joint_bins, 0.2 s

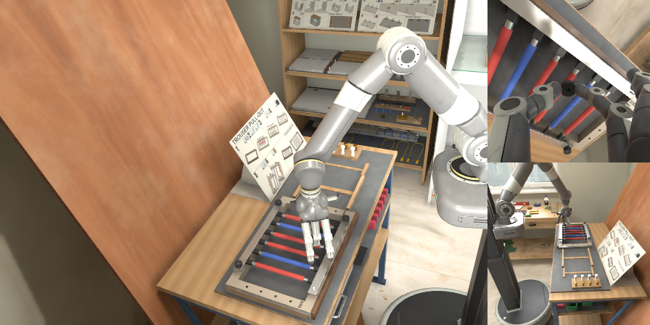R joints -11 33 8 113 -14 40 -99, 530 164 989, -1 4 -100, -33 94 4, 19, tips 0 -23 175, 30 95 176, 0 19 177, -30 95 176. Torso joints 879. Base. Camera 372 1226 2060, 26 -78 -58, -97 -23 -12

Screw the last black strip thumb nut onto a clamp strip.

118 137 144 114 110 140 97 7 128 128 128 128 128 128 128 128 128 128 128 128 128 128 128 128
